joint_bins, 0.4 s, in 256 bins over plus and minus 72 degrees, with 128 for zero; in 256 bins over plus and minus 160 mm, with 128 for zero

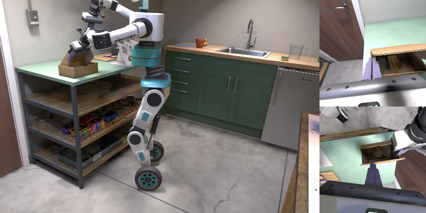R joints 114 0 -88 88 -85 101 -51, 438 38 1100, 31 -15 -94, 66 75 10, 0. L joints 73 60 -80 127 -136 56 53, 528 155 978, 67 -31 -67, -41 -91 2, 2. Torso joints 374. Base. Camera -134 1727 1307, 3 -93 -37, -100 -6 5

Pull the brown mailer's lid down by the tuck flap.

124 125 126 123 124 126 100 0 128 128 128 128 128 128 128 0 128 128 128 128
